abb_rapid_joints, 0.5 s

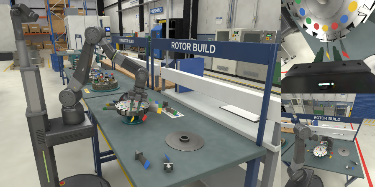R joints 32 34 87 -3 72 79, 387 -290 129, -23 8 -97, 92 -32 -24, 30. Torso joints 472. Base. Camera -49 -1368 593, 39 87 -29, 91 -42 -3
MoveAbsJ [31.6,34.4,87.5,-2.9,71.9,78.9], vmax, fine, tool0;
g_MoveTo 30.3;
Set_torso [472.1];
Set_base [0.0,0.0,0.0];

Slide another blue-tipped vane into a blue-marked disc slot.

MoveAbsJ [39.2,35.7,78.7,-13.8,72.0,27.1], vmax, fine, tool0;
Set_base [0.0,0.1,0.0];
